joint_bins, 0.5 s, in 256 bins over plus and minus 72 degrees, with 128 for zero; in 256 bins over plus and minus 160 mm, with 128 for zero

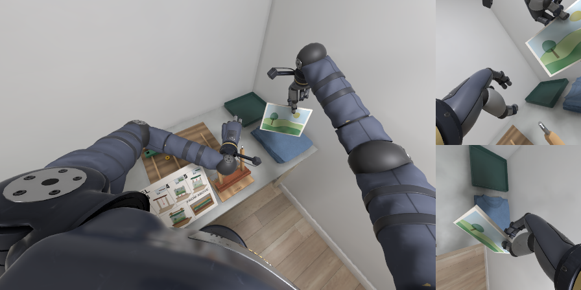R joints 74 5 -54 59 34 -98 22, 669 -88 1177, -25 -32 -91, 95 12 -30, 3, tips 16 37 124, 24 55 126, 6 55 125, -10 43 56, -22 42 51. L joints 53 33 -96 113 -32 -96 102, 552 112 1091, 72 12 -68, -66 -16 -73, 48, tips 15 -16 124, 24 -80 125, 6 -79 125, -10 -40 65, -21 -39 59. Torso joints 886. Base. Head 22 55. Camera 117 27 1586, 53 22 -82, 38 -93 0

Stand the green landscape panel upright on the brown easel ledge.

126 130 127 133 129 127 126 0 128 128 128 128 128 128 128 128 128 128 128 128 128 128 128 124 157 131 136 145 142 138 139 128 128 128 128 127 128 128 127 128 128 128 128 128 128 128 128 128 128 128 128 128
